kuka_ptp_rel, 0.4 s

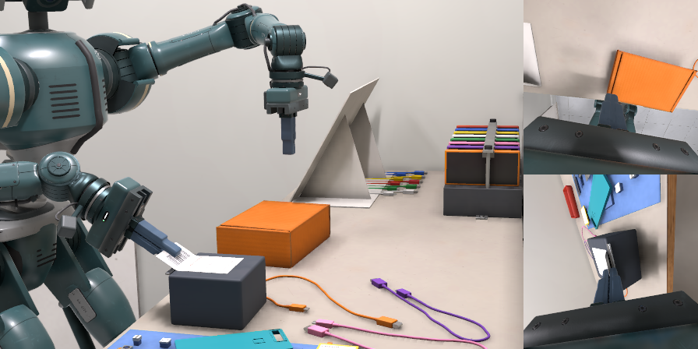R joints 10 69 -24 124 -154 45 -42, 506 -312 91, 84 12 -53, -52 -8 -85, 0. L joints 111 33 -108 90 -72 83 -124, 500 152 174, 0 -1 -100, 5 -100 1, 0. Torso joints 362. Base. Camera 1143 -1318 432, -42 89 -19, 90 43 -3

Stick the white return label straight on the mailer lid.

R: PTP_REL {A1 -0.14, A2 3.12, A3 1.75, A4 2.55, A5 2.33, A6 0.93, A7 1.22}
R: GRIP(0.0)
L: PTP_REL {A1 0.12, A2 0.18, A3 0.02, A4 0.34, A5 -0.03, A6 -0.02, A7 0.17}
L: GRIP(0.2)
SET_base({forward -0.1, left 0.2, turn_left 0.05})
